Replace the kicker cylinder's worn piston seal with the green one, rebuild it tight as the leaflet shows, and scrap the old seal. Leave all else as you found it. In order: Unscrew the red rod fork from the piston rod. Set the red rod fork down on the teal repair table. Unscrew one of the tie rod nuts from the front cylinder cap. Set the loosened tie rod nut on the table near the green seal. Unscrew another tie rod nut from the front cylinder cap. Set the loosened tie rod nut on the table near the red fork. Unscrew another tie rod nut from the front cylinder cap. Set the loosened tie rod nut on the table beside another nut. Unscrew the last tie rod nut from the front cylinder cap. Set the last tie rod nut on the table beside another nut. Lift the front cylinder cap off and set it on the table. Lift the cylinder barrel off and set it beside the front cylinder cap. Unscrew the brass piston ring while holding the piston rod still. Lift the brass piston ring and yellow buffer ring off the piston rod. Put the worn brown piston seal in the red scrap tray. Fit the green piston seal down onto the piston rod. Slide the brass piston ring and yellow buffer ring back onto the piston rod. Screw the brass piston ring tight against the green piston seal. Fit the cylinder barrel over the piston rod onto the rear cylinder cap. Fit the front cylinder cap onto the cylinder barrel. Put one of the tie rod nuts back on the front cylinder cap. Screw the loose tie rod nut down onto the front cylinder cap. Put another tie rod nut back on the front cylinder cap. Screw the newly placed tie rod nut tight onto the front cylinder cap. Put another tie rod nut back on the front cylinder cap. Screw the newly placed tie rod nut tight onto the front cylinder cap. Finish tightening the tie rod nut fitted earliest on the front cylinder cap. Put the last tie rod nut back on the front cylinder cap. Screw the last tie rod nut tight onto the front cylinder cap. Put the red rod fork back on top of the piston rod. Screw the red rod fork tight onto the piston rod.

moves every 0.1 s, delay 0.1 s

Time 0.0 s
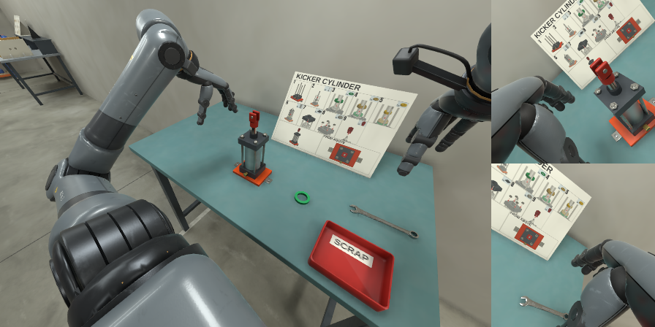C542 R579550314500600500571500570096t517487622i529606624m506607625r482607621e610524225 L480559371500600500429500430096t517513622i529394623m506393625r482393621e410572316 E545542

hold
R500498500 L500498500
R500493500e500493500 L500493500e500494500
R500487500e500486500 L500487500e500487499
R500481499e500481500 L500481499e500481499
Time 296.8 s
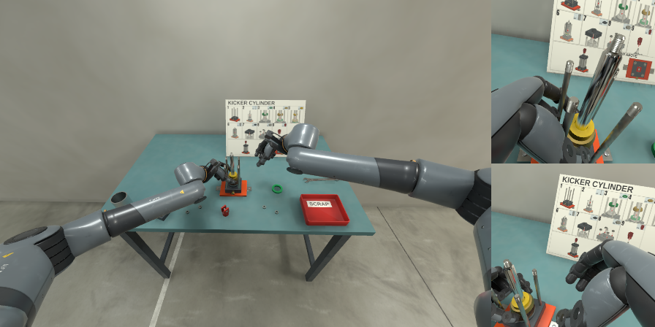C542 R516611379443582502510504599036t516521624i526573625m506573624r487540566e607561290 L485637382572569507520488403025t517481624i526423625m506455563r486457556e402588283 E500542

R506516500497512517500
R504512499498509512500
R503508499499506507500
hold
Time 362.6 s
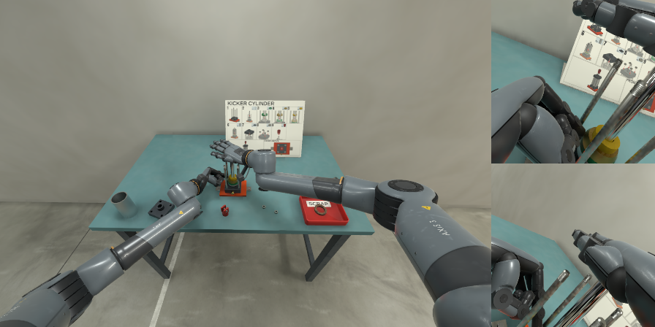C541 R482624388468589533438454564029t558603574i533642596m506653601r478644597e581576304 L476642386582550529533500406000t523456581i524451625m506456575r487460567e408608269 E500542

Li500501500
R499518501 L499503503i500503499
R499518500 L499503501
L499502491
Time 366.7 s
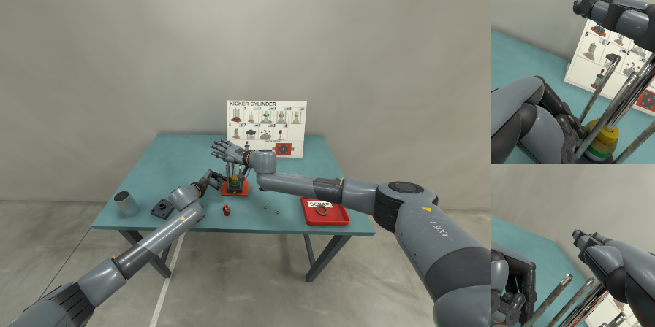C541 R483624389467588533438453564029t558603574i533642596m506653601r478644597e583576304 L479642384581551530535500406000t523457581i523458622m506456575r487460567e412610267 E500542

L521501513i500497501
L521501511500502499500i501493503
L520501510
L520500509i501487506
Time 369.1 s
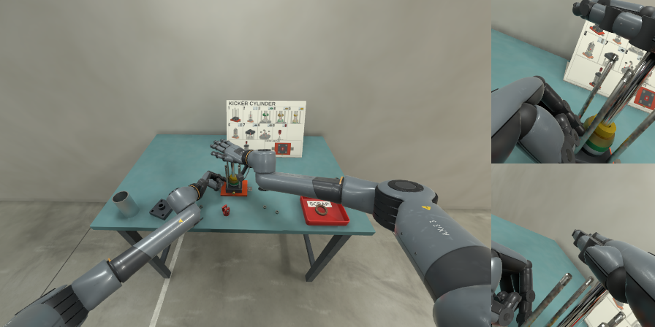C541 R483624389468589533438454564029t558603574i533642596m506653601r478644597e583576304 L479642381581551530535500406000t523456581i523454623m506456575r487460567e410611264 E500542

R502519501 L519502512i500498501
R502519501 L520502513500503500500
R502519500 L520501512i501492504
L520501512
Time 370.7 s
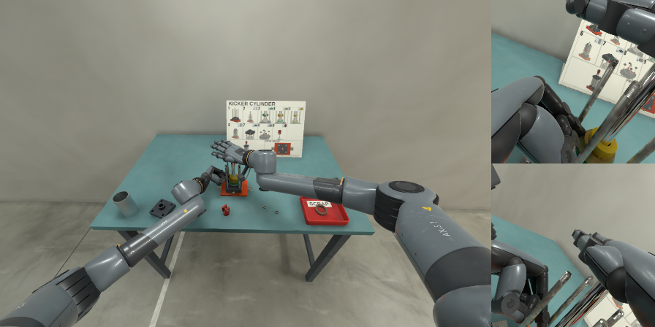C541 R483624389467589533438454564029t558603574i533642596m506653601r478644597e582576304 L480641388581551529534501406000t523457581i523454623m506456575r487460567e412609271 E500542

L510503505i501484504
L505503504
R500519501 L499503502
R499519501 L493503500i501485504
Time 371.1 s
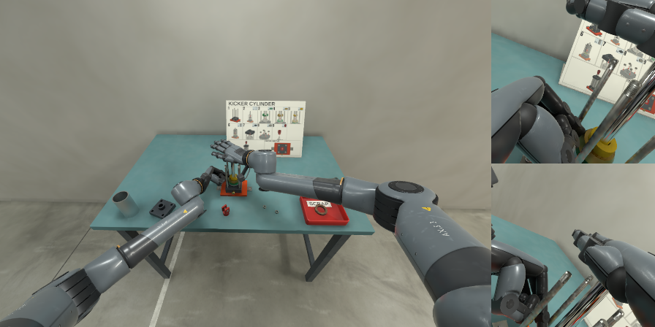C541 R482624389467589533438454564029t558603574i533642596m506653601r478644597e582576304 L479641388581550529534501406000t523457581i524453624m506456575r487460567e411608270 E500542

L489504497499500500500
R499518500 L490504490
R498518500 L494503483i501493501
R498518500 L504502487i500502500
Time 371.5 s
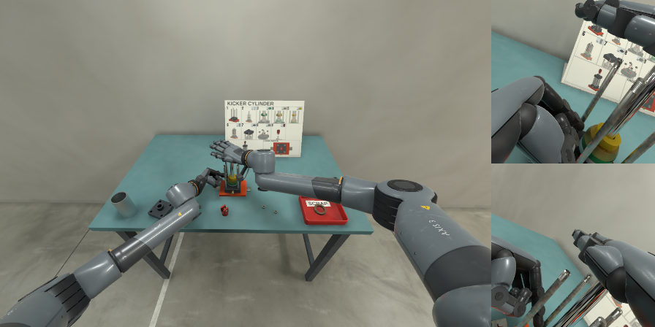C541 R482624388468589533438454564029t558603574i533642596m506653601r478644597e581576304 L476642383581550529533500406000t523456580i525440627m506456575r487460567e407609264 E500542

L513501497i499508498
L516502503i499510498
R499518500 L517502505
R501518500 L518502507i499508498
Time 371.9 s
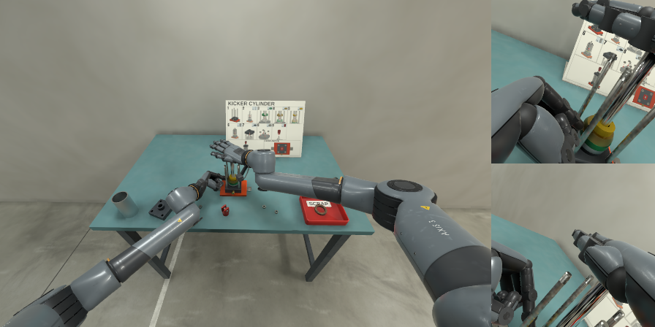C541 R482624389468589533438454564029t558603574i533642596m506653601r478644597e582576304 L478642381581551530535500406000t523456580i524444627m506456575r487460567e410611263 E500542

L517502509i499507498
R501519500 L518502511i499508497
R501519500 L519502512i499508497
R502519500 L519502511
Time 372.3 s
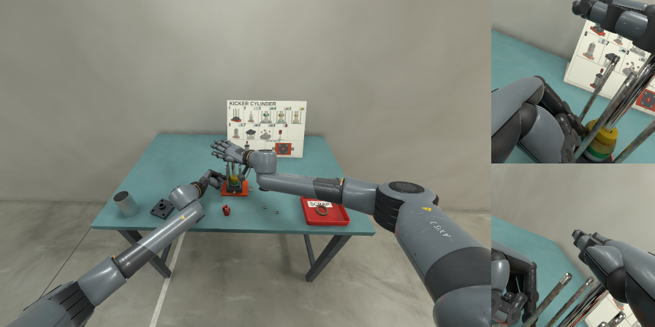C541 R483624389467588533439453564029t558603574i533642596m506653601r478644597e583576304 L479642384580551530535500406000t523456580i523455623m506456575r487460567e412611267 E500542

L520502510
L520502510i500499501
L520501509
L519501508
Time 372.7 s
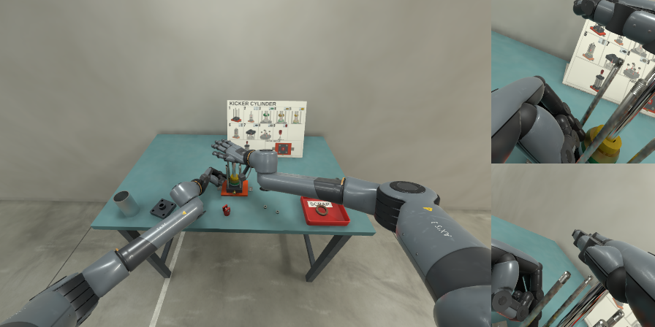C541 R484624389467589533439454564029t558603574i533642596m506653601r478644597e583576304 L479642387581551530534500406000t523458581i523461620m506456575r487460567e413609270 E500542

L516502508i500498501
R500518499 L514502505i500495502
R499518499
Li500495502
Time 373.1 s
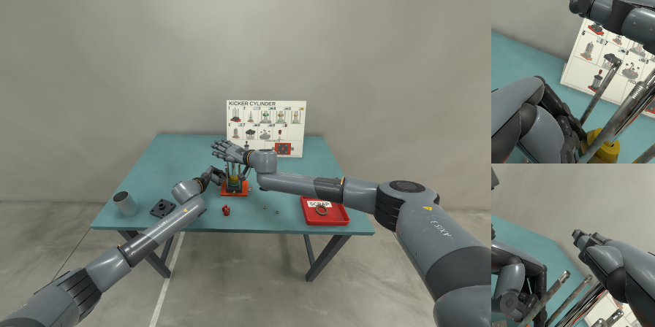C541 R483624389467589533438454564029t558603574i533642596m506653601r478644597e583576304 L480642389581551529534500406000t523457581i523459621m506456575r487460567e413609271 E500542

L514501503i500494503
L513501503i501493503
Li501492503e505500503
R500518499 Li501492503
Li501492503
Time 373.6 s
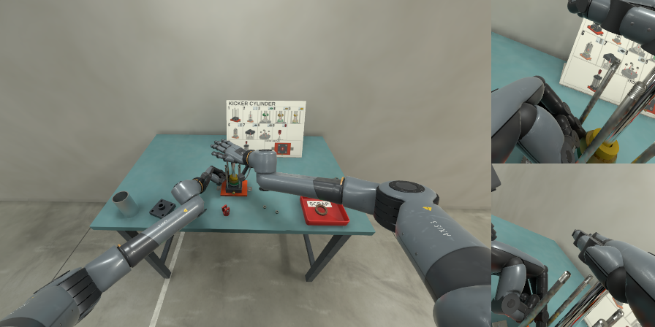C541 R483624389467589533438454564029t558603574i533642596m506653601r478644597e582576304 L480642389581551529534500406000t523457581i523456623m506456575r487460567e412608271 E500542

L511502503
R500519500 L506502502i501490503
L500502500
R499519500 L494502498i501491503
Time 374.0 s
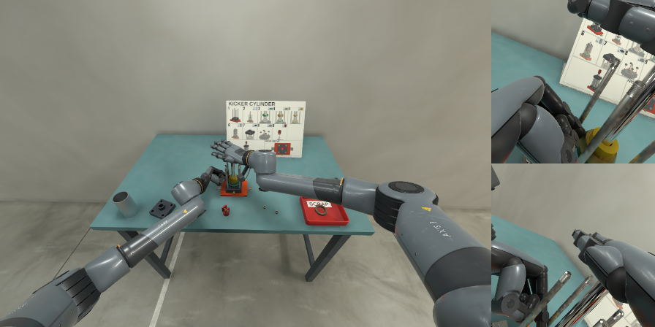C541 R483625389467589533438454564029t558603574i533642596m506653601r478644597e582576304 L479642388581550529534500406000t523457581i523454623m506456575r487460567e411608270 E500542

L490503496i501492502
R499518500 L491503488
R498518500 L495502482i500500499
L505501487i500503499
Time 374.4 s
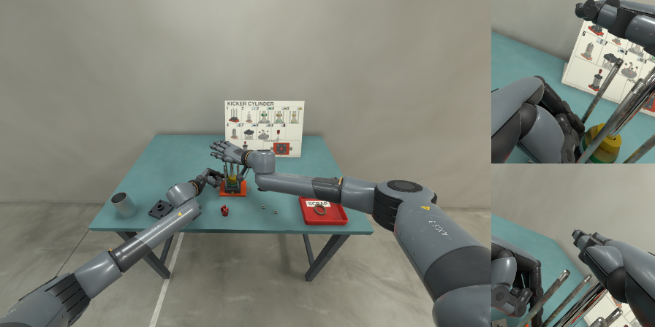C541 R482625388468589533438454564029t558603574i533642596m506653601r478644597e581576304 L476642383581551529533500406000t523456580i524449625m506456575r487460567e407609264 E500542

L513501497
L515502503i500501500
L518503505
R500518499 L519503508i500501500
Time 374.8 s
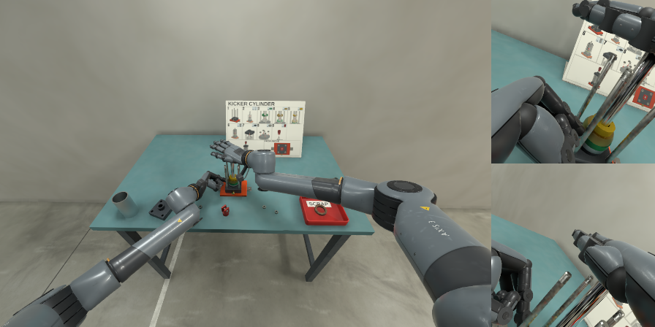C541 R482624389468589533438454564029t558603574i533642596m506653601r478644597e582576304 L478642381581551530535500406000t523456581i523453624m506456575r487460567e410611263 E500542

R502519500 L519503510
R502519501e498517494 L519503512
R502519501e498516494 L519502514
Re498518493 L520502514i500495502
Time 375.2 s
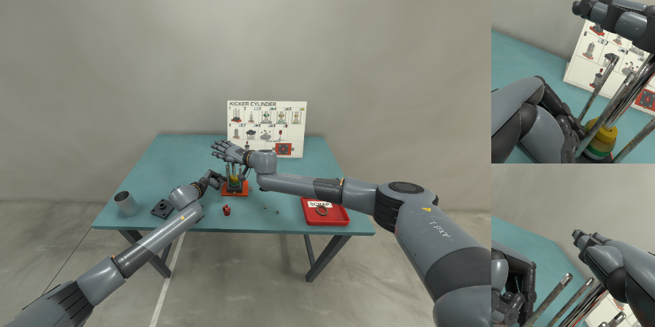C541 R483624389467589533439453564029t558603574i533642596m506653601r478644597e583576305 L479642384581551530535500406000t523458581i523461620m506456575r487460567e411610267 E500542

R501519500 L520502514i501492504
L520502514t501498499i501489505
L520501514i501486507
L519501512i501482509
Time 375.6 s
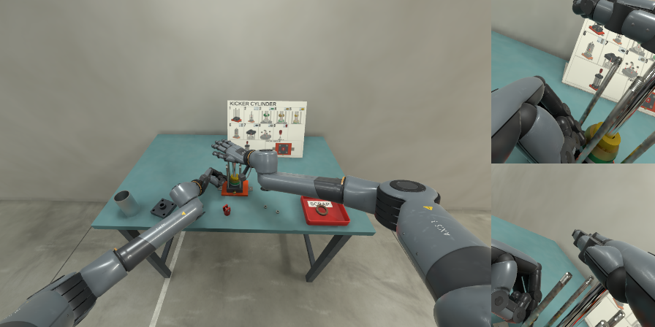C541 R484624389467589533438454564029t558603574i533642596m506653601r478644597e583575305 L479642387581551529533500406000t523459581i522469615m506456575r487460567e412609270 E500542

L518500511t501499500i502475511
Li502476511
Li502470512
Lt500499500i502473511
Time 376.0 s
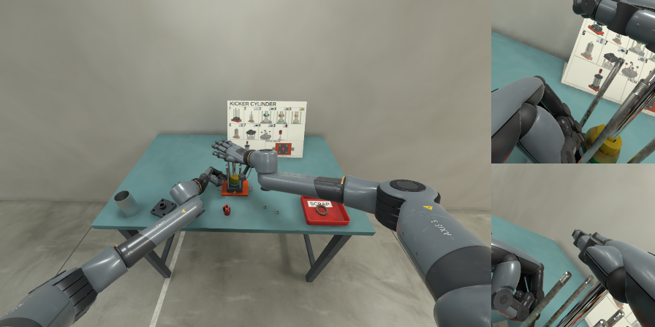C541 R484624389467589533438454564029t558603574i533642596m506653601r478644597e583575305 L479642388582551528533500405000t523459581i522467617m506456575r487460567e412608272 E500542

Li502478506
L512504505t500499500i502481505
R499519502 L511504505
R499519502 Lt500498499
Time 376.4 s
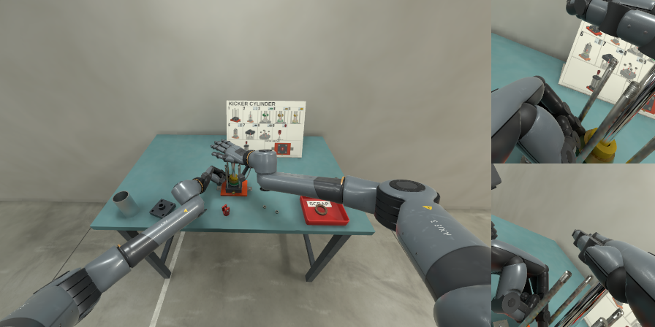C541 R483624389468589533438454564029t558603574i533642596m506653601r478644597e583576305 L480641389581550529534500406000t523458581i523454623m506456575r487460567e413609271 E500542

L510504506
L505504505
L499504503
L493504501
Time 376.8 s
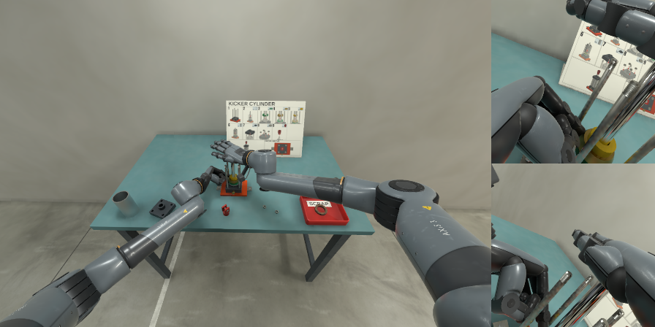C541 R483624389467589533438454564029t558603574i533642596m506653601r478644597e582576305 L479641388581550529534501406000t523457581i524452624m506456575r487460567e411609270 E500542

R498519502 L488504498
L490504490i501487503
R498518501 L495503484i501488502e491503483
R498518499 L504502488i500505499e499505488
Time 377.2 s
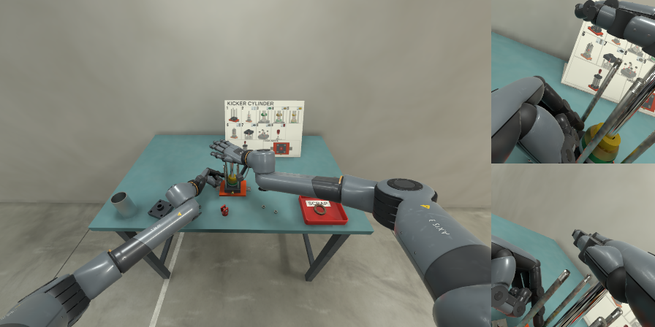C541 R482624389468589533438454564029t558603574i533642596m506653601r478644597e581575304 L476642383581550529533500406000t523456581i525439628m506456575r487460567e407609264 E500542

L512502496i499513497e507506496
L515502503i499513497e510505502
R499518500 L517503504i499512496e510504505
L517503506i499512496e510503508
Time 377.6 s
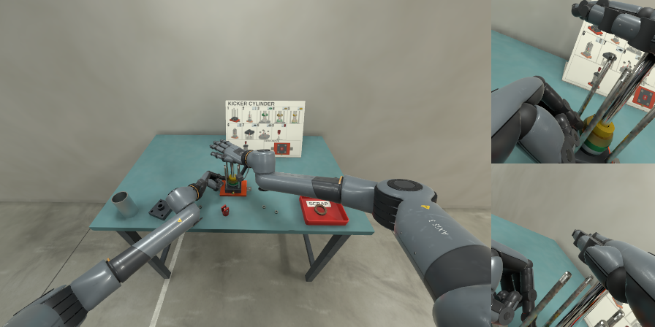C541 R482624389468589533438454564029t558603574i533642596m506653601r478644597e582576304 L478642381581551530535500406000t523456581i524444627m506456575r487460567e410611264 E500542

R501518499 L517503509i499512496e508500510
R502519500 L518503511i499514495e508499513
R502519501 L519503511i499510497e508498513
L520503510
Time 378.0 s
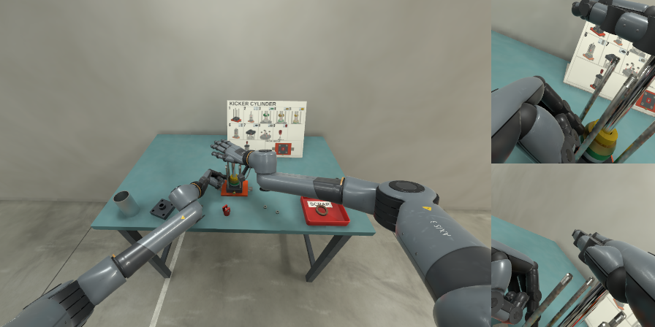C541 R483624389467588533439453564029t558603574i533642596m506653601r478644597e583576304 L479642385580551531536500407000t523456581i523454623m506456575r487460567e411610267 E500542

R501519500 L520503510
L519502510i500503499
L519502510i500503499
L518502509i500501500
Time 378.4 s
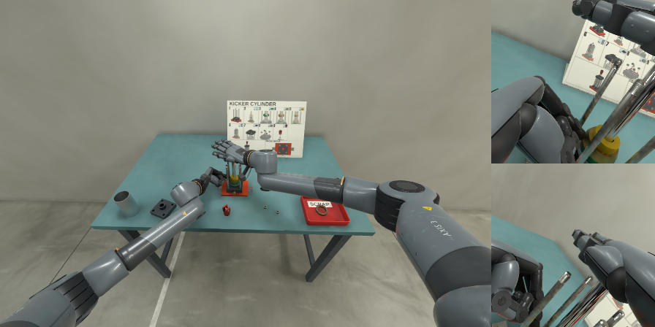C541 R484624389467589533439454564029t558603574i533642596m506653601r478644597e583576304 L479642388581551530535500406000t523458581i523460621m506456575r487460567e412609270 E500542

L517502507i500498501
R500518499 Li500497501
hold
R499518499 Li500496502
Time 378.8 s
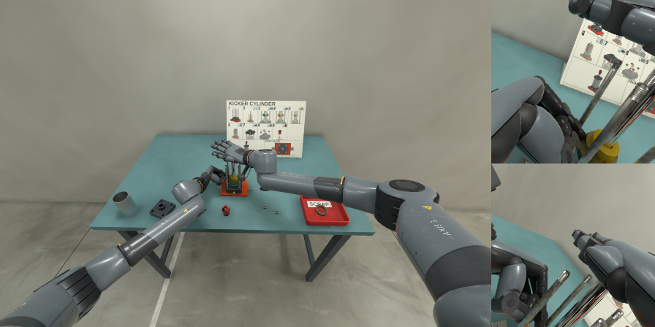C541 R483624389468589533438454564029t558603574i533642596m506653601r478644597e583575304 L480642389581551529534500406000t523458581i523458622m506456575r487460567e412608271 E500542

L512502502i501494502
Li501494502
Li501493503
R499518499 L511502503
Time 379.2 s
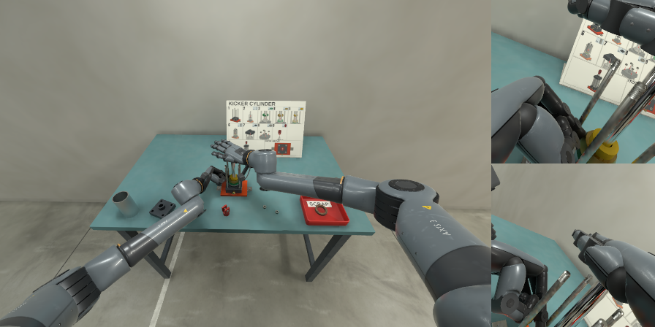C541 R483624389468589533438454564029t558603574i533642596m506653601r478644597e582575304 L480642389581551529534500406000t523458581i523457622m506456575r487460567e412608271 E500542

L506502501i500495502
L501502499i501494502
R499518499 L494502498i501493502
L490503495
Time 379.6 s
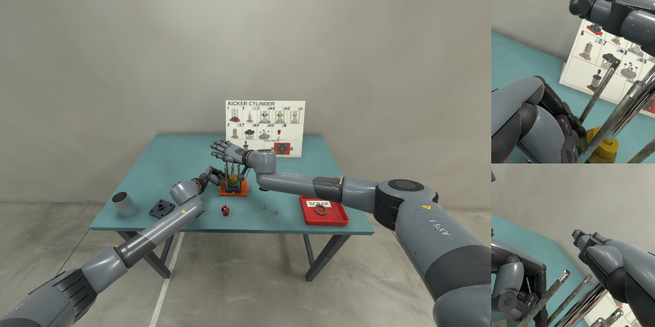C541 R482624388468589533438454564029t558603574i533642596m506653601r478644597e581575304 L478642387581550529533500406000t523457581i524453624m506456575r487460567e409608270 E500542

L492503488
R498518500 L496502482i500499500
R498518500 L505502487
L512502497i500499500
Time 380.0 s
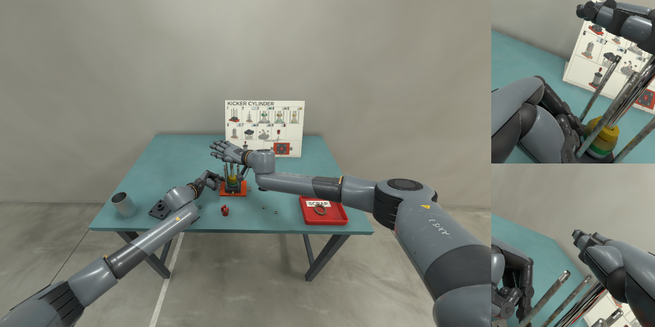C541 R482624389468589533438454564029t558603574i533642596m506653601r478644597e581575305 L476642381581551529534500406000t523457581i523453624m506456575r487460567e407610264 E500542

L516502503i500499500
L517502504
R500518499 L518502507i500498501
L517502511
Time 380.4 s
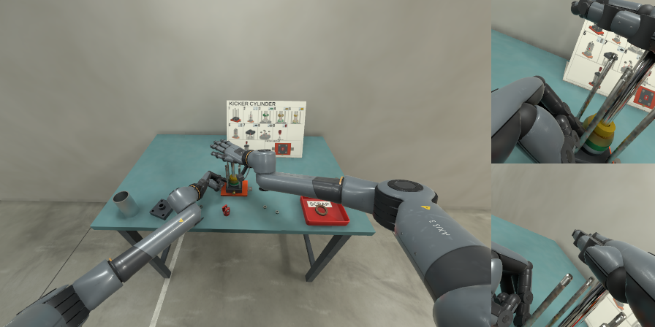C541 R483624389467589533438454564029t558603574i533642596m506653601r478644597e583576304 L479642382581551530535500406000t523457581i523455623m506456575r487460567e411611264 E500542

R502519501 L519502514i500498501
R502519501 L519502514
R502519500 L520502513
L520501513
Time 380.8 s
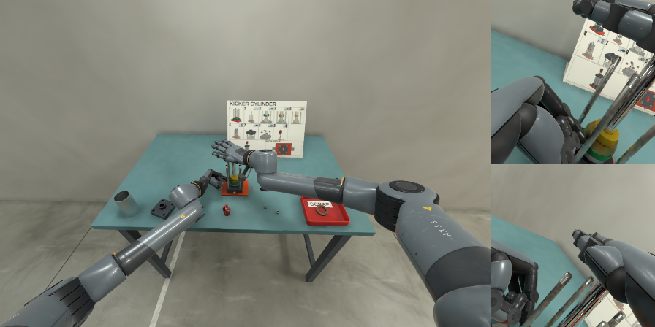C541 R484624389467589533439454564029t558603574i533642596m506653601r478644597e583576304 L479642385581551529534500406000t523459581i523465618m506456575r487460567e412610268 E500542

L520501513i501487506
L520501513i501484508
L519501513i502477510
L518500513i502479510
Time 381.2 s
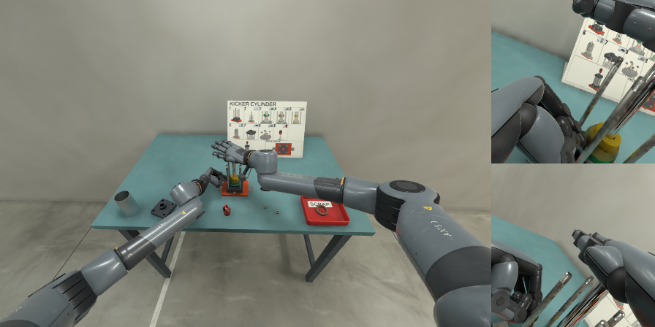C541 R484624389467589533438454564029t558603574i533642596m506653601r478644597e583576305 L480643387581551528533500406000t523459581i522469615m506456575r487460567e412609271 E500542

L518500511i502471513
Lt501499500i502471513
Li503465514
Li503467513
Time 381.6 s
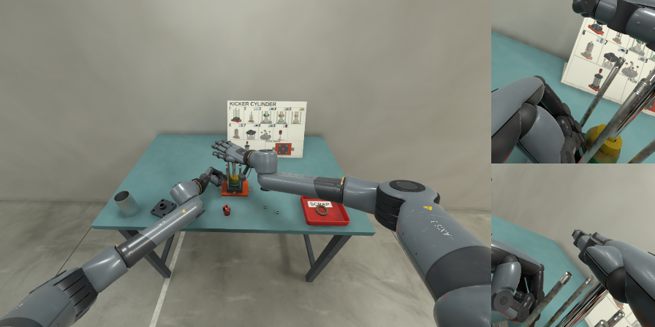C541 R484624389467589533438454564029t558603574i533642596m506653601r478644597e583576305 L479642388582551528533500405000t523459581i523464618m506456575r487460567e412608272 E500542

Li503469510
Lt500498499
R499519502 L511503506
R499519502 L510503506
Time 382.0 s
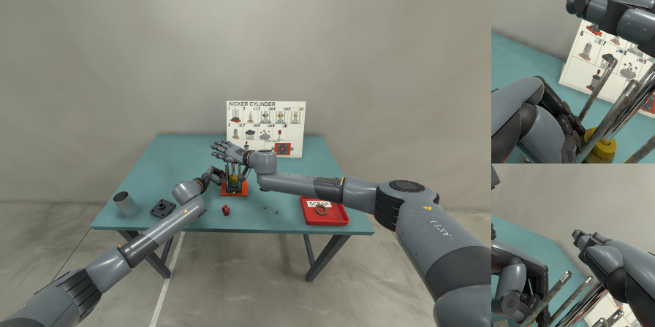C541 R483624389468589533438454564029t558603574i533642596m506653601r478644597e583576305 L481642388581550529534500406000t523457581i523453624m506456575r487460567e413609271 E500542

L505503505
L499503503
L493503502
R498519502 L488504499
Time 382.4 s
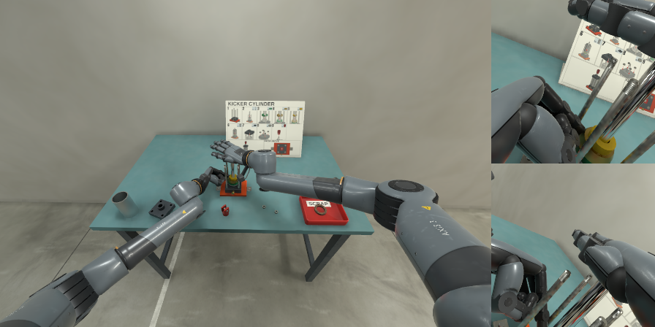C541 R482624389468589533438454564029t558603574i533642596m506653601r478644597e581576305 L478641387582550529533500406000t523456580i524448625m506456575r487460567e410609270 E500542

L489504491i501484503
R498518501 L494503484i501489502
R498518500 L504502488i500501500e498505487
L512502497i499512497e505505497
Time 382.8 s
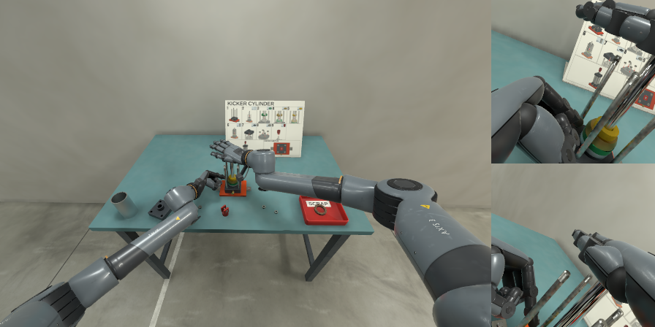C541 R482624389468589533438454564029t558603574i533642596m506653601r478644597e581575304 L477642380581550529534500406000t523456580i525438628m506456575r487460567e408610263 E500542

L515502503i499514497e509505502
L516503504i499514496e510505504
R499518499 L517503506i499514496e509503507
R501518499 L516502509i499513496e508500510
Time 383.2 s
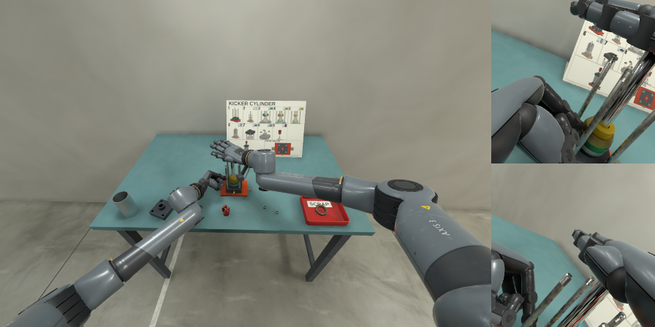C541 R483624389467589533438454564029t558603574i533642596m506653601r478644597e582576304 L479642382581551531535500406000t523456580i524446626m506456575r487460567e411611264 E500542

R502519500 L517502510i499510497e507498512
R502519500 L518502510i499509497
L519502510i499507497
L519502510
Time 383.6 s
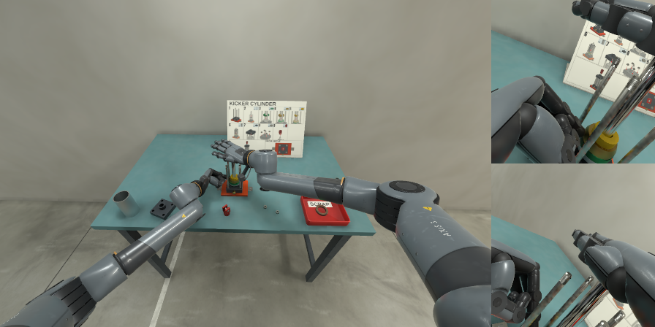C541 R483624389467589533439453564029t558603574i533642596m506653601r478644597e583576304 L479642386581551530535500406000t523457581i523456622m506456575r487460567e412610268 E500542

R501519500 L519502509i500502499
L519502508i500501499
L519502507i500499501
L518502506i500496502
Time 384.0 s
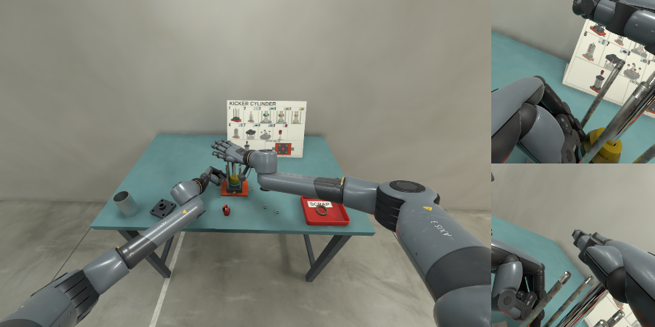C541 R484624389467589533439454564029t558603574i533642596m506653601r478644597e583576304 L479642388581551530535500406000t523457581i523463619m506456575r487460567e412609271 E500542

Li501494504
L517501504
Li501492504
R500518500 Li500494502
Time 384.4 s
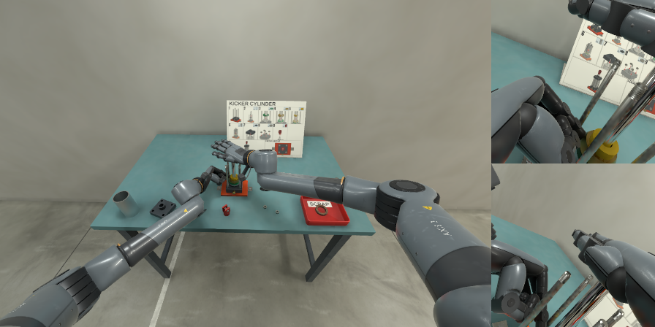C541 R483624389467589533438454564029t558603574i533642596m506653601r478644597e583576304 L480642389581551529534500406000t523458581i523458622m506456575r487460567e412608271 E500542

Li500495502
R499518500 L512502503i500494502
L511503503
L507503501i501493503
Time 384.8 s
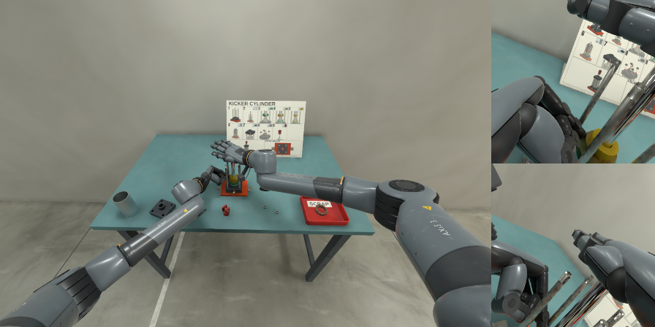C541 R483624389467589533438454564029t558603574i533642596m506653601r478644597e582576304 L480642389581551529534500406000t523458581i523457622m506456575r487460567e412608271 E500542

L501503499
R499518500 L495503498i501493503
L488503497
R499518500 L480503494
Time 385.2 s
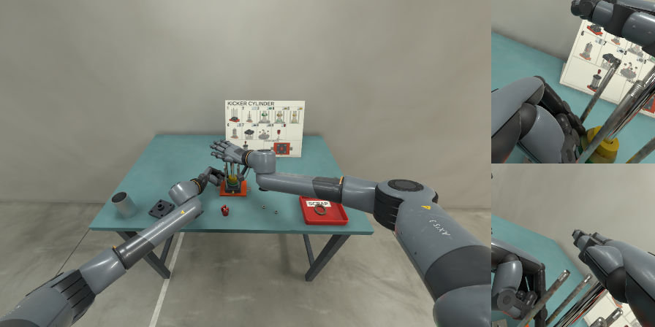C541 R482624388468589533438454564029t558603574i533642596m506653601r478644597e581575304 L476642386581550529533500406000t523456581i524450625m506456575r487460567e408608269 E500542

R498518500 L475503493i500501500
R498518500 L482502496i500502499
L493502500i500503499
hold
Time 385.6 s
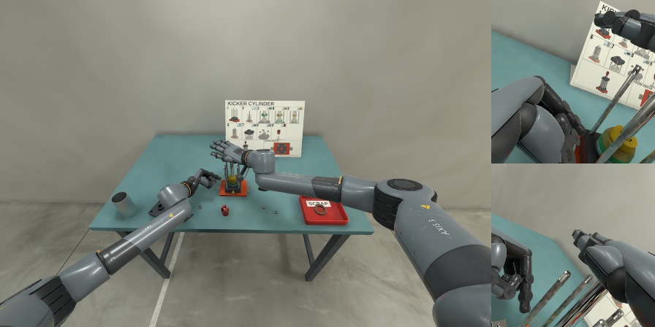C541 R482624389468589533438454564029t558603574i533642596m506653601r478644597e581575304 L469642384581550529533500406000t523456580i524452624m506456575r487460567e403605266 E500542

hold
L500502503
R499518499
L506501500
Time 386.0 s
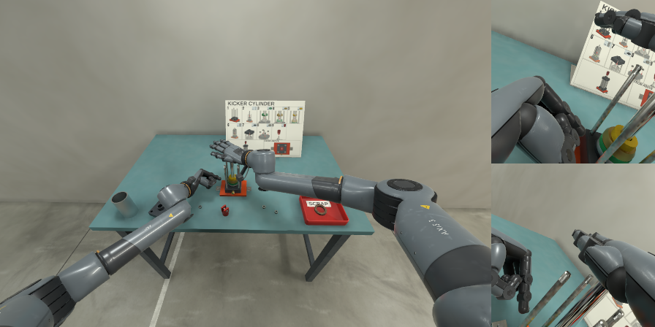C541 R482624389468589533438454564029t558603574i533642596m506653601r478644597e581575304 L469642384581550529533500406000t523456580i524452624m506456575r487460567e403605266 E500542

R500518500 L515500495
L517500493500500499500
R499518499 L511501496
L510502498
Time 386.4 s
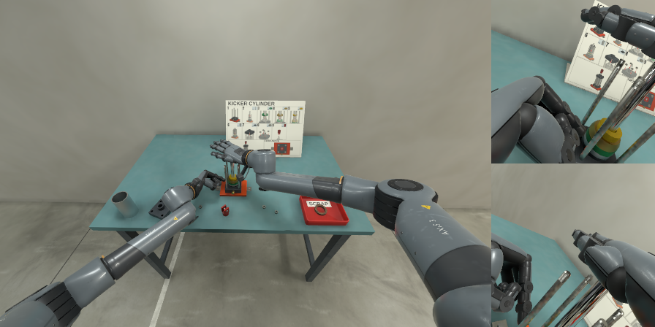C541 R482624389468589533438454564029t558603574i533642596m506653601r478644597e581575304 L475641381582550529533500406000t523456580i524452624m506456575r487460567e406609264 E500542

L512502501
L515502503
L517502503
R500518500 L520502505
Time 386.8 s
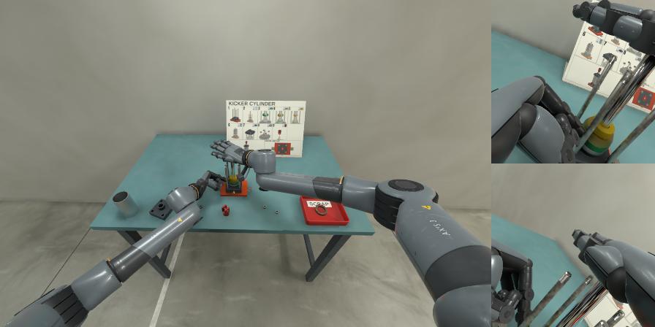C541 R483624389468589533438454564029t558603574i533642596m506653601r478644597e582576304 L479641381581550530535500406000t523456581i523454623m506456575r487460567e410611263 E500542

L520502509
R502519500 L520502512i500498501
R502519500 L520502513i500495502
L520501512i500494503
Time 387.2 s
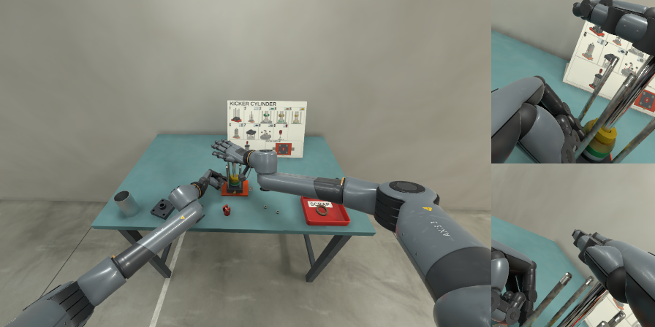C541 R484624389467588533439453564029t558603574i533642596m506653601r478644597e583576304 L479642384581550530534500406000t523458581i523462620m506456575r487460567e412611266 E500542

L520501509500502500500i501490504
hold
Li501486507
Li501482508
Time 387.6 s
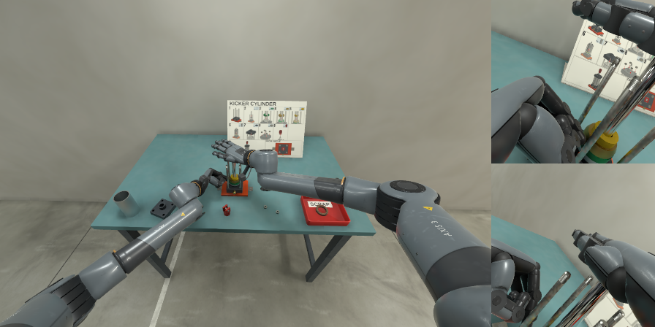C541 R484624389467589533439454564029t558603574i533642596m506653601r478644597e583576304 L479642385582550529533500406000t523457581i522465617m506456575r487460567e411609268 E500542

Li502481509
Li502479509
Li502478509
L520501507i502477509
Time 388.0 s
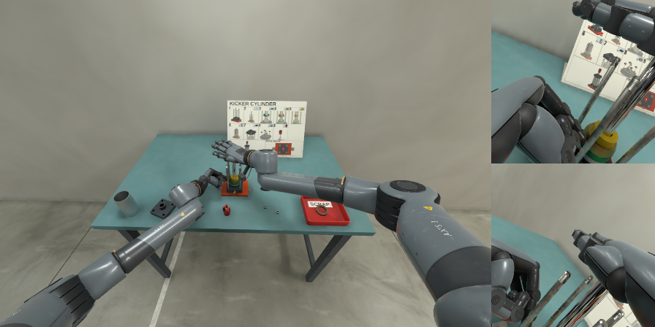C541 R484624389467589533439454564029t558603574i533642596m506653601r478644597e583576304 L479642385582550528533500406000t523458581i523464619m506456575r487460567e411609268 E500542

L520501510i502477508
L520501512t501498499i502475508
Li502474509
Li502472509
